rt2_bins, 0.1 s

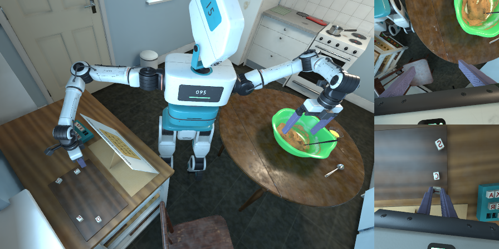R 291 -580 65, 0 0 -100, -84 -53 0, 22. L 337 424 429, 0 0 -100, 0 100 0, 128. Base. Camera 805 -179 1003, -64 14 -75, 7 99 12

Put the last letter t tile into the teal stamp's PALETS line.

0 114 120 131 129 129 105 236 128 128 128 128 128 128 0 128 128 128
